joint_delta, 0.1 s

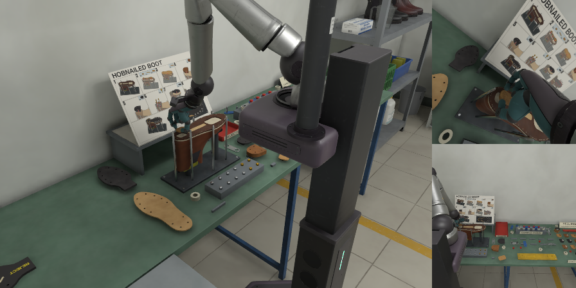R joints -30 53 -20 120 -6 -27 28, 497 77 224, 0 0 -100, 100 -1 0, 14, tips 18 26 107, 17 66 108, 6 45 63, -10 42 56, -22 42 51. Torso joints 940. Base. Camera -424 847 846, 60 -63 -49, -73 -69 0

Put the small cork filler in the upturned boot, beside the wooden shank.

R500501499501500498500486t500504498i501494497m500500500r500500500l500500500
